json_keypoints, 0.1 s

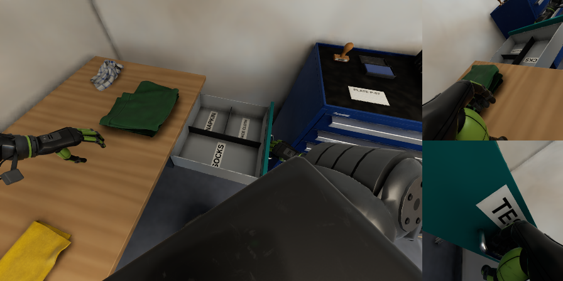R 251 -500 663, 47 -13 -87, 84 36 40, 23, tips 15 28 124, 21 65 125, 4 66 125, -13 72 123, -28 69 109. L 517 175 901, 4 -20 -98, -24 95 -20, 60, tips 15 -9 124, 21 -84 125, 4 -84 125, -13 -85 122, -28 -87 109. Base. Head -31 57. Camera 81 -37 1383, 46 -28 -84, -52 -85 0
{"right": {"points": [194.1, -484.0, 768.0, 232.7, -507.6, 654.8, 269.0, -492.3, 672.2], "thumb": [15.0, 27.8, 124.2], "index": [21.2, 65.4, 125.4], "middle": [3.9, 66.2, 125.2], "ring": [-12.8, 72.3, 122.9], "little": [-27.6, 68.5, 109.0]}, "left": {"points": [512.2, 198.0, 1018.6, 507.2, 212.4, 893.0, 526.7, 136.7, 908.9], "thumb": [14.6, -9.2, 124.3], "index": [21.3, -83.8, 125.3], "middle": [4.0, -84.1, 125.0], "ring": [-12.5, -84.5, 121.6], "little": [-27.8, -87.0, 109.4]}, "base": [0.0, 0.0, 0.000], "head": [-0.548, 1.001]}

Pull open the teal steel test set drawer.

{"right": {"points": [188.7, -483.2, 773.1, 224.9, -508.1, 659.0, 264.8, -491.5, 677.7], "thumb": [14.9, 26.6, 124.3], "index": [21.2, 68.0, 125.6], "middle": [3.9, 69.2, 125.1], "ring": [-12.7, 62.0, 119.2], "little": [-27.6, 70.4, 109.0]}, "left": {"points": [512.0, 198.0, 1018.7, 507.1, 212.5, 893.2, 526.5, 136.7, 909.1], "thumb": [14.7, -9.8, 124.3], "index": [21.2, -84.0, 125.3], "middle": [4.1, -84.2, 125.1], "ring": [-12.5, -84.7, 121.6], "little": [-27.6, -86.1, 109.4]}, "base": [-0.1, -0.1, 0.000]}
